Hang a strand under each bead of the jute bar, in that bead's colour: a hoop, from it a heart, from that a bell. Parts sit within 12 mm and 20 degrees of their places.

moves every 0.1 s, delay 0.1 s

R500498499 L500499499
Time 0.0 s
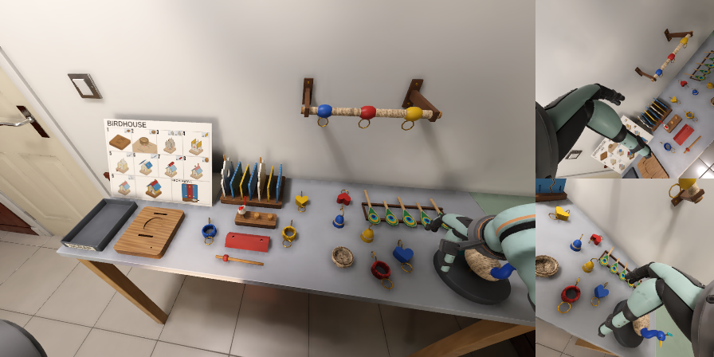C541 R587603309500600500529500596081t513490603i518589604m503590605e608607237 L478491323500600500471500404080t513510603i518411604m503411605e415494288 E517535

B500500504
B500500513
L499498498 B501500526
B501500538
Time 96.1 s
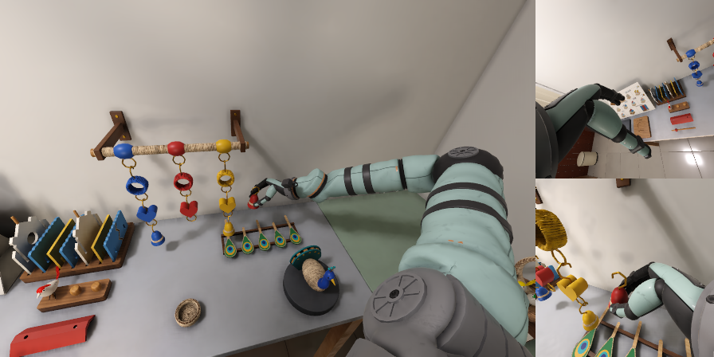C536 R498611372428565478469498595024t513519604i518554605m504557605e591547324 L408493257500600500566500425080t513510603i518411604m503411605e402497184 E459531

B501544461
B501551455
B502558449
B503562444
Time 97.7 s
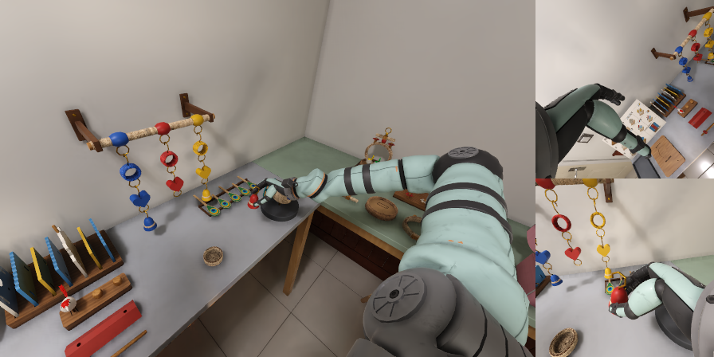C535 R499610373428566478469497595024t513519605i518554605m504556605e593547327 L408493258500600500566500425080t513510603i518411604m503411605e405497187 E459531

B500507494
hold
hold
hold
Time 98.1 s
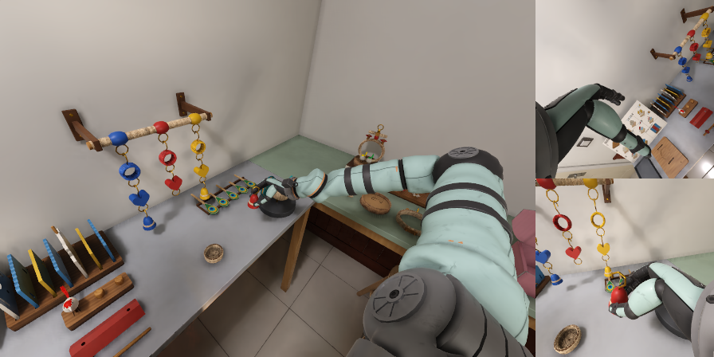C535 R499610373428566478469497595024t513519605i518554605m504556605e593547326 L408493258500600500566500425080t513510603i518411604m503411605e405496187 E459531

hold
hold
R494499499502502501500
R487501503505505503500
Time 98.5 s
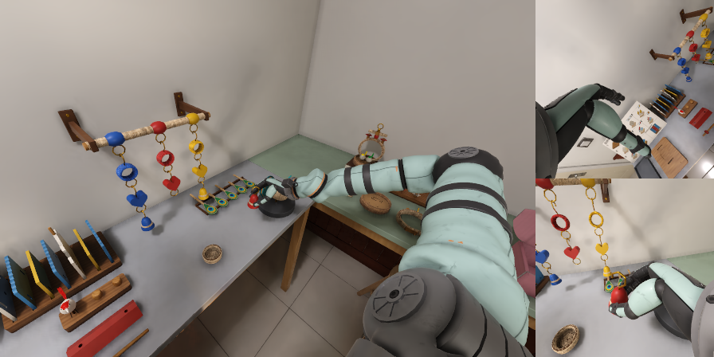C535 R499610373428566478469497595024t513519605i518554605m504556605e592547326 L408493257500600500566500425080t513510603i518411604m503411605e404496186 E459531

R476506507508509507500e495536507
R466510510510513510500e491560507
R458514512510518511500t500509498i499495498e480582504
R452517512508521511500t500510497m500496499e465597496
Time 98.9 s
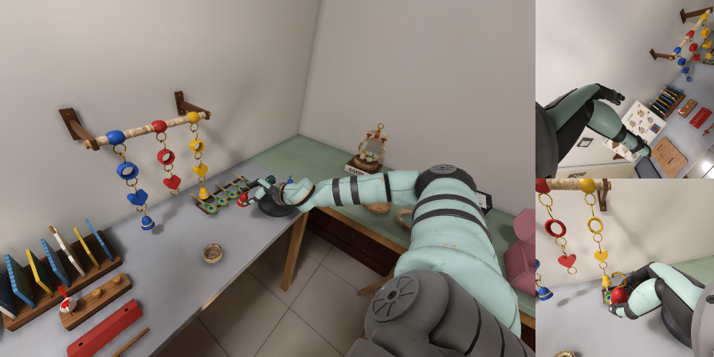C535 R489612376420560494482485597024t513519605i518554605m504556605e589562328 L408493257500600500566500425080t513510603i518411604m503411605e404496186 E459531

R450520509503524509500t500511497i499494498e449597487
R450520505498526506500e435583482
R451518499492526503500e427561482
R452514493489526500500e420547478
